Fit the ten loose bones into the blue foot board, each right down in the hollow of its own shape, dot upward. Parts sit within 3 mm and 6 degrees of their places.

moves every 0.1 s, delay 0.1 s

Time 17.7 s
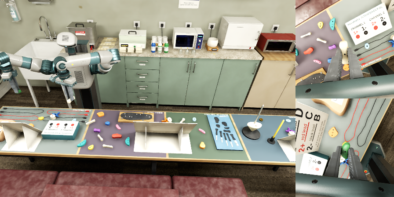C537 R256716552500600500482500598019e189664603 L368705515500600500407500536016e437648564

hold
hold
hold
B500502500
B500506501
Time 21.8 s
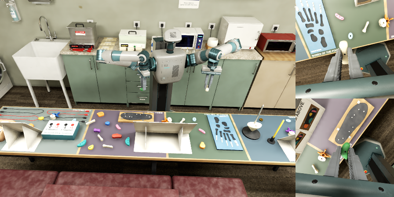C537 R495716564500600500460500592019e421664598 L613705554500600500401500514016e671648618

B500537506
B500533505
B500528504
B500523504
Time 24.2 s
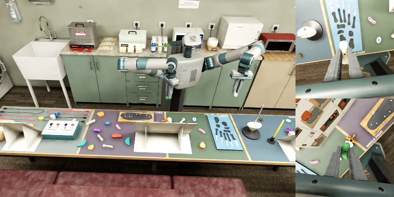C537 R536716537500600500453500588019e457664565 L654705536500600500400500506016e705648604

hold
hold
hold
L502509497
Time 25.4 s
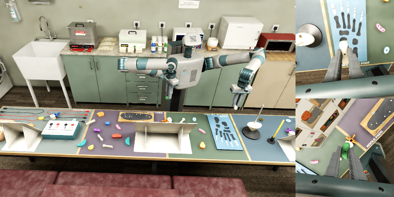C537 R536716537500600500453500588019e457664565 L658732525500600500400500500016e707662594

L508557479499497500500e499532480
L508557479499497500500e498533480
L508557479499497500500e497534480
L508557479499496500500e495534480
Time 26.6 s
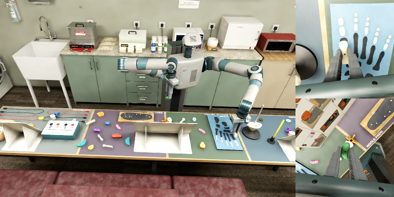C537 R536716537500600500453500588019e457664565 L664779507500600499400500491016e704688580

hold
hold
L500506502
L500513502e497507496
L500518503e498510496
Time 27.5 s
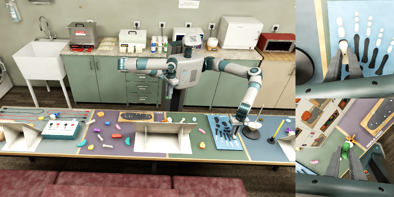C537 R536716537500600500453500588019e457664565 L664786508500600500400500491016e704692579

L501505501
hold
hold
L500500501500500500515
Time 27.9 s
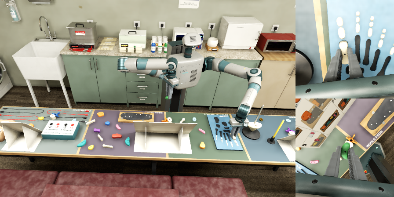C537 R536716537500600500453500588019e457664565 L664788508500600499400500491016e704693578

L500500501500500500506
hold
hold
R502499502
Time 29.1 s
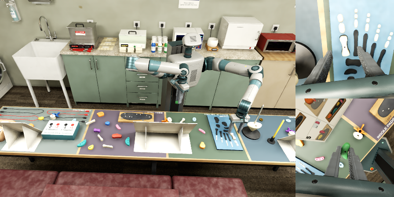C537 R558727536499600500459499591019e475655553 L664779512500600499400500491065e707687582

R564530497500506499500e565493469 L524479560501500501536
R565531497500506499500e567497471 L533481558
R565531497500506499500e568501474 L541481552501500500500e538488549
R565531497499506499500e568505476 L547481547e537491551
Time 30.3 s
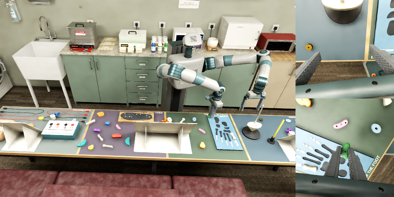C537 R624760533499600500479500598019e546660533 L709759555499600499400499491128e741678634

R562531496499506499500 L530487517
R561530496499506498500 L519491512
R555527496499505498500 L509495506
R547523496499505498500 L503497503
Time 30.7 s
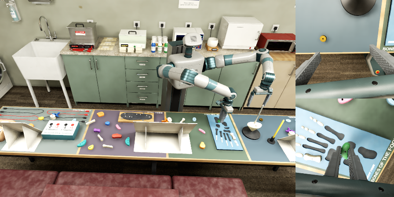C537 R648773532499600501488499599019e572673535 L722754562499600499400499491128e744680644

R534516497
R522510498499502499500 L498498501
R511504499
hold
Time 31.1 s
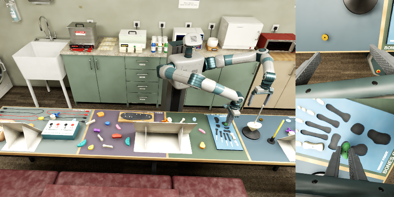C537 R660779531500600500491500600019e581680537 L723754562500600500400500491128e744680645

hold
R499499500
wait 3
R498499500 L498498500
L497498500
hold
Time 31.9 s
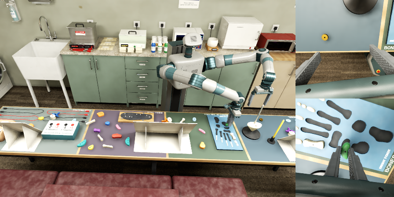C537 R661779531500600500492500600019e581680537 L722754562500600500400500491128e744680644

R498499500
hold
hold
R498506501500501500500
R498513502
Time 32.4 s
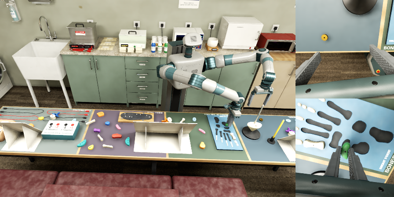C537 R661779531500600500492500600019e581680537 L722753562500600500400500491128e744680644

R498518502
R499518501
R499514501
R499511501
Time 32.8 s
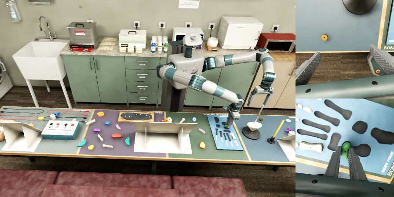C537 R660785531500600500492500600019e582684536 L722754562500600500400500491128e744680644

R499507501
R499504500
R499502500
hold
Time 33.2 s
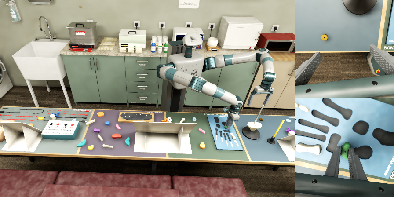C537 R661788531500600500493500600019e583685536 L722753562500600500400500491128e744680644

hold
R498500500500500500515
R498500500500500500505
hold
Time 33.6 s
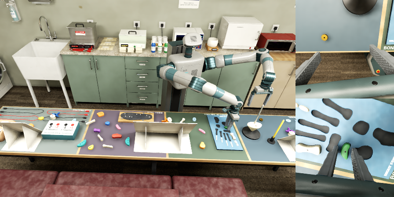C537 R660788531500600500492500600034e583685536 L722754562500600500400500491128e744680644

R499499501
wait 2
R499497501
R499492501
R499485501
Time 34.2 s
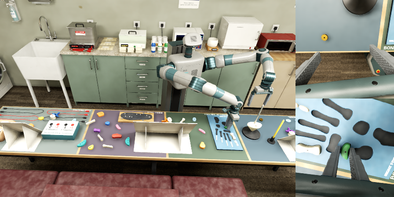C537 R661788531500600500492500600024e582685536 L722754562500600500400500491128e744680644

R499479501
R494474497499497500512e495486502
R485473491499491501500e487484499
R473474482498485501524
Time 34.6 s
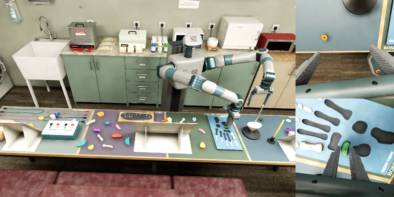C537 R660781530500600499491501600036e580680536 L722754562500600500400500491128e744680644

R463478474498480501500
R456484469498477502512
R452488466498476502500
R451492466498476503500
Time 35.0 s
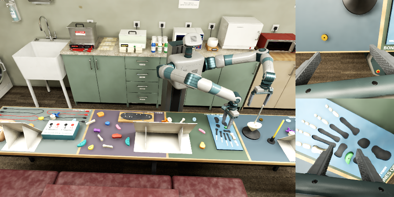C537 R648774521499600497467503594060e567676532 L722753562500600500400500491128e744680644

R450494466498477503500
R450496466498477503500e461501489
R450499466498477503500e461501491
R451501465498476503500
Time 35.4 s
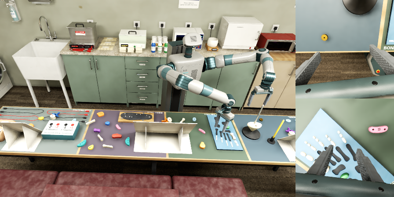C537 R631772509497600494442504581060e552675527 L722753562500600500400500491128e744680644

R451503466498476503500
R451505466498476504500
R451508466498477504500
R454511468498478504500
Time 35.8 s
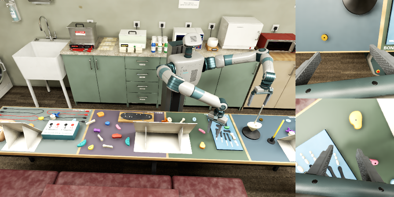C537 R617773498496600491423503564060e541677525 L722754562500600500400500491128e744680644

R459512472498481503500
R468511479498485503500
R478508486499489502500e490506498
R488505492
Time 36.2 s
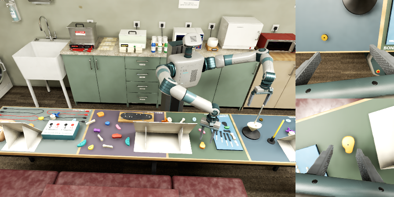C537 R601778487495599488409501542060e529682523 L722753562500600500400500491128e744680644

R494501496500497501500
hold
hold
hold
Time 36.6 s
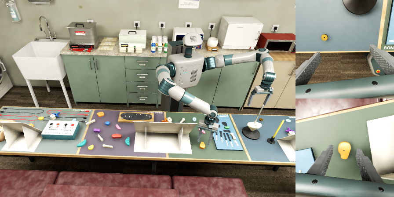C537 R600779485494599487408500538060e529682523 L722753562500600500400500491128e744680644

R499508501
R499517502499499499500
R499524502
R499524501
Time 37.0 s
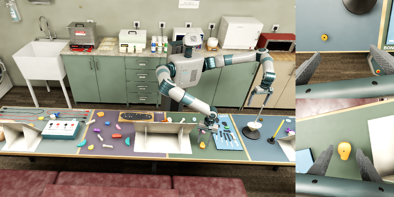C537 R599783485495599487407500538060e529683523 L722753562500600500400500491128e744680644

R499519501500499500500
R499512501
R499505501
hold
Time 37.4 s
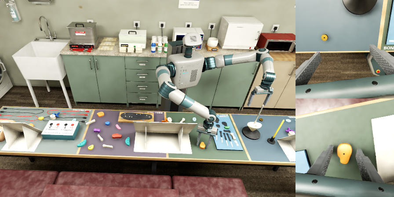C537 R599789485495599487407500537060e530687521 L722754562500600500400500491128e744680644

hold
R499499501500500500460
R499499501500500500460
R499499501500500500460
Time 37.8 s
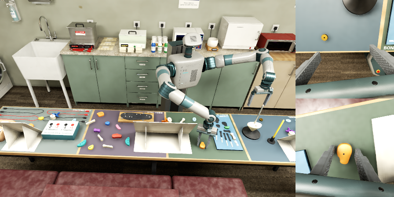C537 R599789486495599487407500537039e530688521 L722753562500600500400500491128e744680644

R499499501500500500490
R499498501500500500490
R499493500500500500490
R499485500
R499477500
R499472501
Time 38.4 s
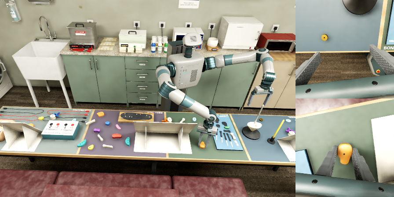C537 R600788485494599487407500537039e529687522 L722754562500600500400500491128e744680644

R499474501
R499480501
R499489501
hold
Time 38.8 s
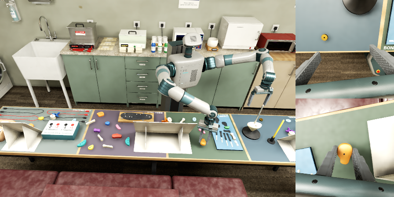C537 R599779486494599487407500537039e528682523 L722753562500600500400500491128e744680644

R499498501
hold
hold
R504498506500507498500
R510498511500514497500e511496501
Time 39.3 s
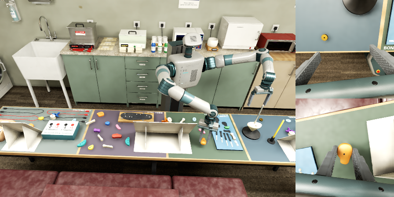C537 R600778486494599487407500537039e528682523 L722753562500600500400500491128e744680644

R518496519501524496500
R524493524502531496500
R527491528502537496500
R529490530502539496500
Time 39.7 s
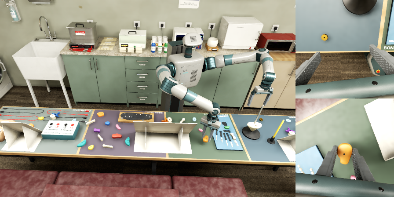C537 R607776493495599490426503567039e534679524 L722754562500600500400500491128e744680644

R529490530502539496500
R530490531503539496500e527489506
R530491531503540496500
R530491531502540497500
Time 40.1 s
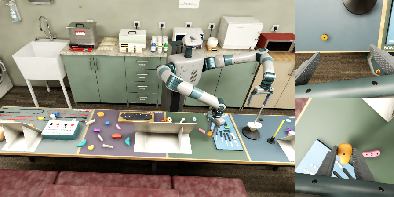C537 R618773504496600495465503594039e543674526 L722753562500600500400500491128e744680644

R529493530502540498500
R530495531503540498500
R530496531503540498500
R530497531503540499500e532492511
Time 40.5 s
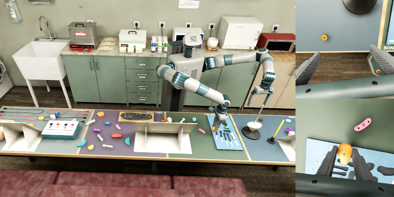C537 R629772514497600500513500599039e553671529 L722754562500600500400500491128e744680644

R530499531503540500500e534492513
R530500531503540500500
R530502531503540500500
R530503530503540501500
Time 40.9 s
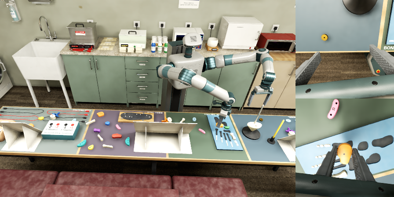C537 R639772525498600505557497582039e564668534 L722754562500600500400500491128e744680644

R530505530503540501500
R530506531503539502500
R529508530503539502500
R528509529503539503500e530509511
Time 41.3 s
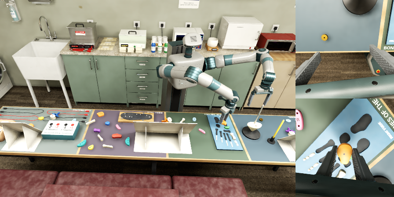C537 R650774536499600509589497546039e576667540 L722753562500600500400500491128e744680644

R525510526503535503500e525515506
R521510522503530502500e518520500
R514508516502522502500e512517499
R509505511501515501500
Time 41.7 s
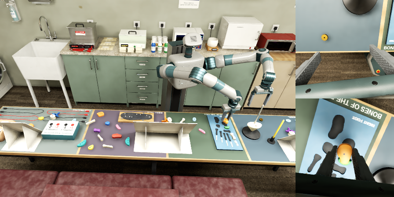C537 R658778544499599513600499510039e582672541 L722754562500600500400500491128e744680644

R504502506
hold
R499499501500501500500
R499499501
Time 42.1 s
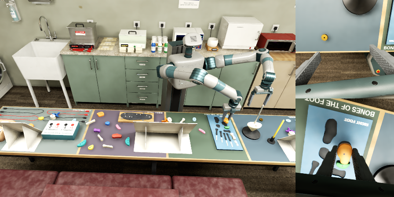C537 R659779545500599514600500503039e583672541 L722753562500600500400500491128e744680644

hold
R499500501
R499506500
R499513500
R499517500501501500500
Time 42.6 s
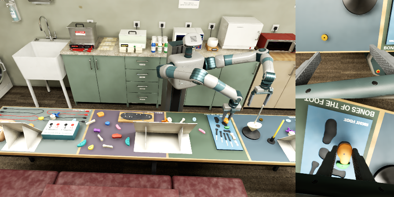C537 R659779545500599514600500503039e584673541 L722753562500600500400500491128e744680644

R499518501e502520493
R498515501e499521491
R498511501e498518492
R498507501e499513495
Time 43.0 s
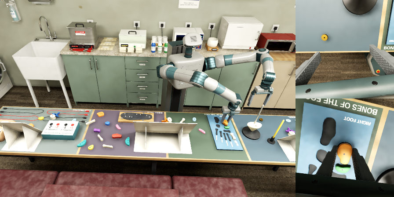C537 R659786545499599515600500502039e584679539 L722754562500600500400500491128e744680644

R499504500
R499502501
hold
hold
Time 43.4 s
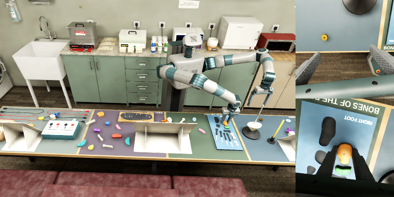C537 R659788545500599515600500502039e584681538 L722754562500600500400500491128e744680644

hold
hold
R499500500500500500514
R499500500500500500505
hold
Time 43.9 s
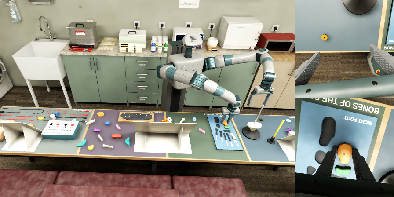C537 R659788545500599514600500502053e584681538 L722753562500600500400500491128e744680644

hold
R499496501
R499492501
R499485501
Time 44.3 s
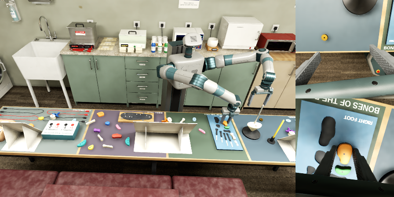C537 R659788545499599514600500502044e584680538 L722754562500600500400500491128e744680644

R498479501
R491474501499502500496
R478472502499505500500
R462474503498509501491
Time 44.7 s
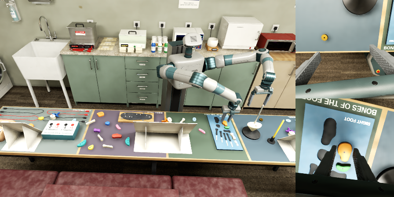C537 R659782545500599514600500501044e582677539 L722754562500600500400500491128e744680644

R446478504498512501500
R436484505497514502487
R432488506497514502500
R430492506497514502500
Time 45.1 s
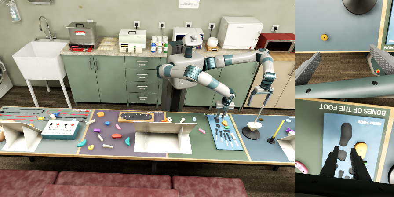C537 R643774546501599511599501489031e569664538 L722753562500600500400500491128e744680644

R430495506498514502500
R429498506498515502500e447482498
R429500506498515502500e439497490
R429502506497515502500e431511483
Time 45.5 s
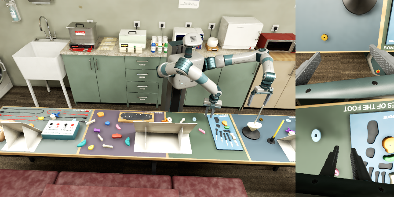C537 R616772547501600507595502469031e546652539 L722753562500600500400500491128e744680644

R430504505497514501500e426521482
R431507505497514501500e423530483
R431510505497514501500e422537486
R436512505497514501500e428538491
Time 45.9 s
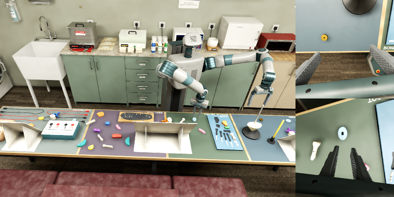C537 R592774549501600503588501453031e519660533 L722754562500600500400500491128e744680644

R443512505498513501500e437536496
R456511504498510501500e452529499
R469509503499506501500e467523500
R482506502499503501500e482516499
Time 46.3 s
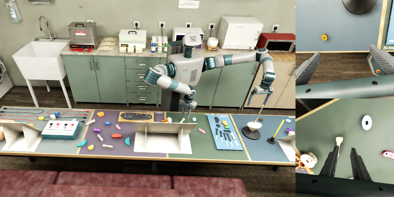C537 R574778550501600500581499441031e500671532 L722753562500600500400500491128e744680644

hold
hold
hold
R499508501e500514495
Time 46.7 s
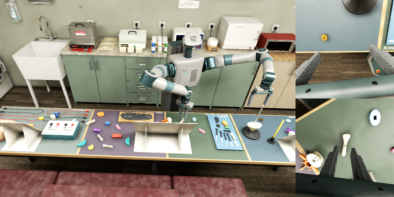C537 R571780550500600500580500440031e498673532 L722753562500600500400500491128e744680644

R499517501e499527491
R499524501e500531489
R499524500
R499518500
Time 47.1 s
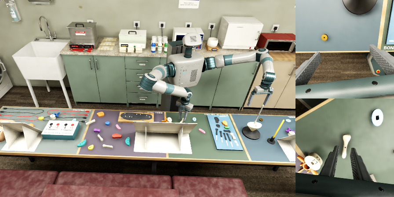C537 R571784550500600500580500439031e497679529 L722754562500600500400500491128e744680644

R499512501
hold
R500502501
hold
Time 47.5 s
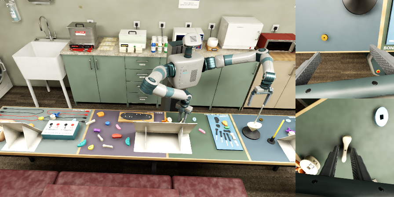C537 R571790550500600500580500439031e498684528 L722753562500600500400500491128e744680644

R499500501500500500469
hold
hold
hold
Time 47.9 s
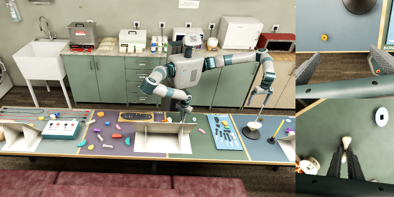C537 R571790550500600500580500439010e498684528 L722753562500600500400500491128e744680644

R500498500
R500493500
R500486500
R499477501
